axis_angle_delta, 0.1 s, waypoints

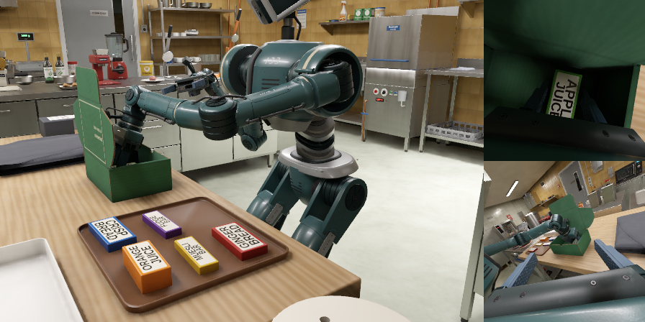R 252 -314 216, 76 65 -7, 63 -75 -20, 110. L 541 -88 32, 42 4 -90, 8 -100 -1, 59. Base. Camera 761 1019 372, -47 -84 -28, -87 49 -1

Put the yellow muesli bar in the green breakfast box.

right position: 0.0 0.0 0.0
left position: -1.1 0.9 4.7; rotation: 0.09 -0.08 -0.99 0.8
base: 0.0 0.0 0.0
